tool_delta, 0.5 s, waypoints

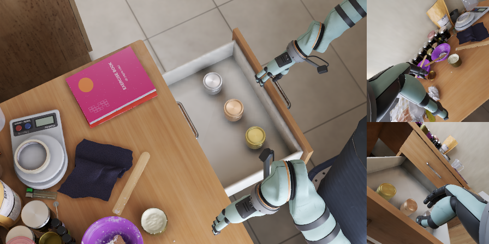R 199 1634 737, -23 97 -11, -90 -26 -35, 30, tips 13 18 104, 18 61 105, 4 61 105. L 74 1300 269, 1 100 0, 89 -1 45, 81, tips 13 10 103, 18 -89 104, 3 -89 105. Camera 1791, -3 94 35, 100 3 0

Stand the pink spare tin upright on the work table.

R499552516519498506501t500499500i500501500m500501500 L500500500500500500500
